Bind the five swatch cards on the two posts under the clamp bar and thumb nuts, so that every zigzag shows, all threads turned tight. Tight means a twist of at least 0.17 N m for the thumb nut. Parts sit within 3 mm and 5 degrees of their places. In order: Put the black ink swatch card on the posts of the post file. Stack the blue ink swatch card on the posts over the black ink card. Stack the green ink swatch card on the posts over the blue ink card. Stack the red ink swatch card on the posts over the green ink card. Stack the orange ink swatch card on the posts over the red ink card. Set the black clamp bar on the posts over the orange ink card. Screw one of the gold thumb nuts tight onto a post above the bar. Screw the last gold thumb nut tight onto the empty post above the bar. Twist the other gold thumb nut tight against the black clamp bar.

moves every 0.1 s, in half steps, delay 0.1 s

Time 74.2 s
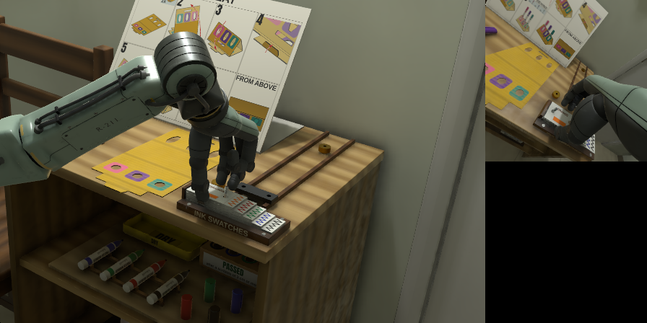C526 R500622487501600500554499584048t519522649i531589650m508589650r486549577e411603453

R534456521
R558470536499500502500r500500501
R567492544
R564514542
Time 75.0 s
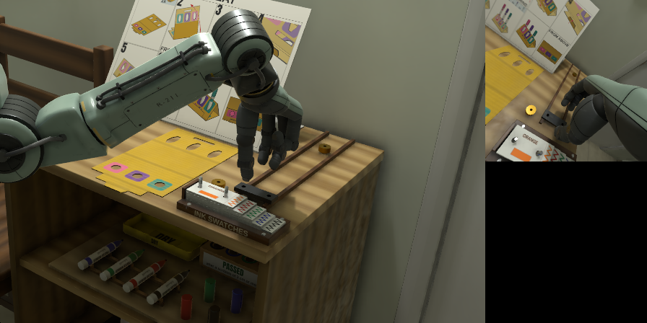C526 R518618498499600499553501585048t519522649i531589650m508589650r486548580e429596458

R500514500
hold
hold
R500506500502500501500t500502500i500498500m500498500
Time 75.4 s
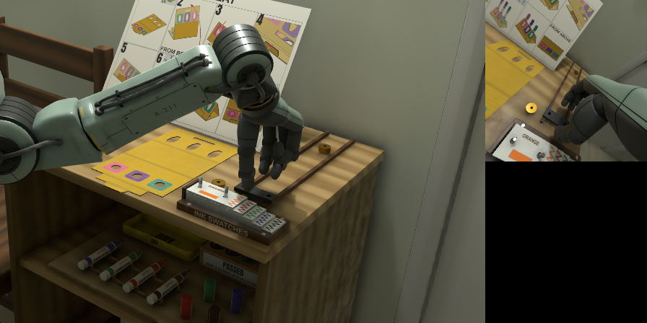C526 R518622499500600500554500584048t519522649i531589650m508589650r486548580e428597458

R500514500t500505500i500494500m500495500
R501514498t500505500m500495500
R501510498t500505500i500495500m500495500
R500510500t500501500i500499500m500499500
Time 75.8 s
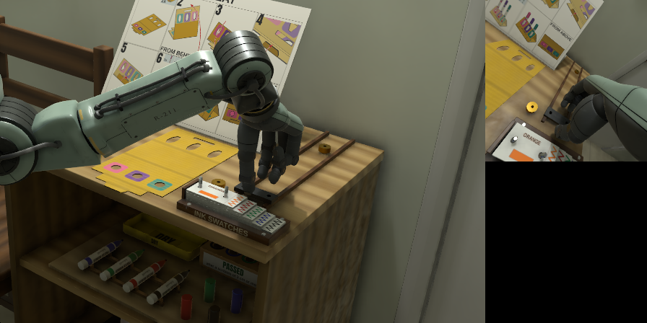C526 R518624499499600500553500585040t519526649i531585650m508585650r486548580e427597458

R500514500t500505499i500497499m500497499r500500498
R500516500t500502500i500499500m500499500r501500500
R500516500t500503500i500498500m500498500r500500499
R500512500t500499500i500501500m500500501r500500501
